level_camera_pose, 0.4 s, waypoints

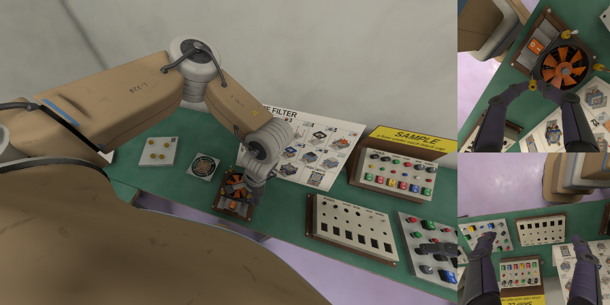R 440 335 -18, 0 100 0, -88 0 47, 126, tips 0 -74 146, 0 74 147. L 72 538 188, 0 100 0, -37 0 93, 7, tips 0 11 146, 0 -13 147. Base. Head 28 55. Camera 647, 0 82 57, 100 0 0
R610584245500600500412500547126t500500500i500500500 L518635297500600500463500593007t500500500i500500500 B500500500 E500500

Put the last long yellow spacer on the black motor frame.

L518636297500600500463500593000t500489495i500517493
